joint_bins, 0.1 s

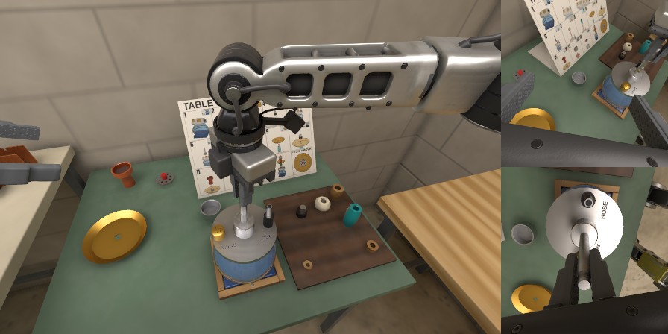R joints 97 13 -93 100 -84 87 142, 381 14 248, 0 0 -100, -83 -56 0, 14. L joints 8 46 37 133 -86 97 -12, 361 290 365, 58 -58 -57, -71 -71 0, 110. Torso joints 409. Base. Head 0 43. Camera 123 0 557, 73 0 -68, 0 -100 0

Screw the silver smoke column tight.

128 128 128 128 128 128 128 1 128 128 128 128 128 128 128 255 128 128 128 128 128 128
